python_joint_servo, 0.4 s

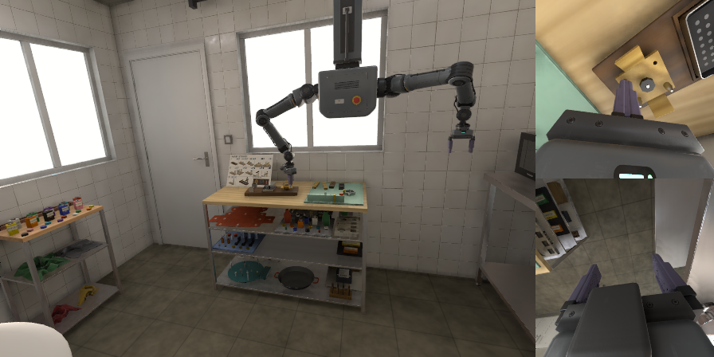R joints 78 126 -107 110 -62 -2 72, 101 -638 336, 0 0 -100, 0 -100 0, 94. L joints -21 70 -40 104 -31 -31 54, 157 424 93, -1 0 -100, 59 81 0, 0. Torso joints 764. Base. Camera -1780 -101 655, 91 33 -25, 33 -94 -7
right.servo_j([1.357, 2.196, -1.862, 1.911, -1.089, -0.034, 1.258])
right.gripper.move(0.094)
left.servo_j([-0.374, 1.222, -0.693, 1.812, -0.546, -0.534, 0.940])
left.gripper.move(0.000)
torso.move(0.764)
base.move(0.000, 0.000, 0.000)

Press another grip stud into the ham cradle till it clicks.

right.servo_j([1.356, 2.199, -1.855, 1.914, -1.095, -0.032, 1.259])
left.servo_j([-0.404, 1.270, -0.685, 1.887, -0.548, -0.554, 1.000])
torso.move(0.763)
